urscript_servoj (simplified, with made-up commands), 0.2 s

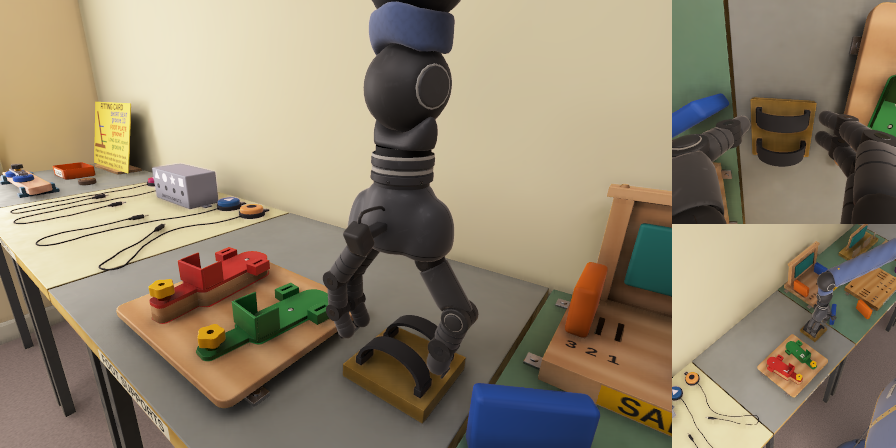R joints 110 72 -123 123 -75 -3 68, 560 -476 851, 0 0 -100, 33 94 0, 89, tips 0 -57 177, 15 55 178, -15 55 179. Torso joints 668. Camera 204 -547 1112, 88 34 -34, 36 -93 0
servoj([1.9223, 1.2622, -2.1467, 2.1503, -1.3170, -0.0491, 1.1901])
rq_move(106)
set_thumb([0.000, -0.057, 0.177])
set_index([0.015, 0.055, 0.178])
set_middle([-0.015, 0.055, 0.179])
set_torso([0.668])

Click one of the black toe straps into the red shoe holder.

servoj([1.8899, 1.2588, -2.1514, 2.1407, -1.2889, -0.0735, 1.1822])
rq_move(104)
set_index([0.015, 0.056, 0.178])
set_middle([-0.015, 0.056, 0.178])
